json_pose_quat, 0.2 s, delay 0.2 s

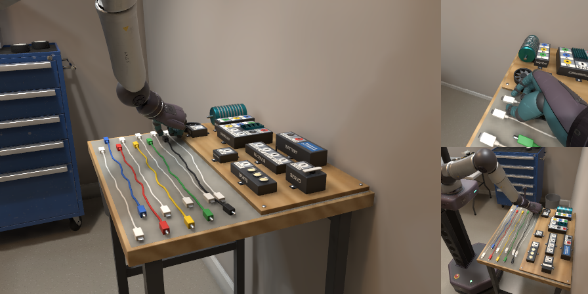R 557 247 834, -1 60 -80, 100 2 0, 10, tips 15 29 124, 15 65 126, 6 44 74, -10 40 66, -22 39 59. Base. Camera 265 -842 1190, 36 87 -34, 92 -39 -2
{"arm": {"position": [0.557, 0.247, 0.834], "rotation": [0.227, -0.664, -0.676, -0.224], "gripper": 0.010, "thumb": [0.015, 0.029, 0.124], "index": [0.015, 0.065, 0.126], "middle": [0.006, 0.044, 0.074], "ring": [-0.010, 0.040, 0.066], "little": [-0.022, 0.039, 0.059]}, "base": [0.000, 0.000, 0.000]}

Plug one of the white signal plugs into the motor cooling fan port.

{"arm": {"position": [0.557, 0.248, 0.833], "rotation": [0.227, -0.665, -0.676, -0.224], "gripper": 0.000, "thumb": [0.014, 0.034, 0.124], "index": [0.015, 0.057, 0.126], "middle": [0.006, 0.043, 0.074], "little": [-0.021, 0.039, 0.059]}}
